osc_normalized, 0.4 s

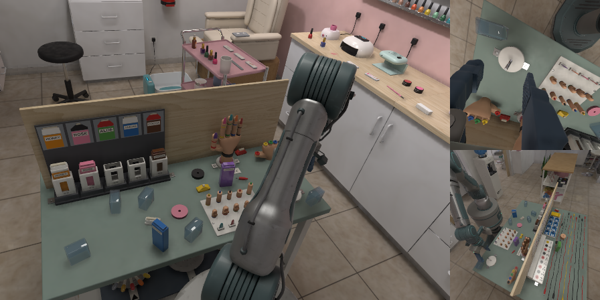R 202 -529 133, 7 -1 -100, 24 97 1, 71. Base. Camera -98 290 878, 46 -62 -63, -74 -67 12

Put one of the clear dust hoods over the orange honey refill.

[-0.375, -0.264, -0.147, 0.010, -0.010, 0.036, -0.58, 0.000, 0.000, 0.000]
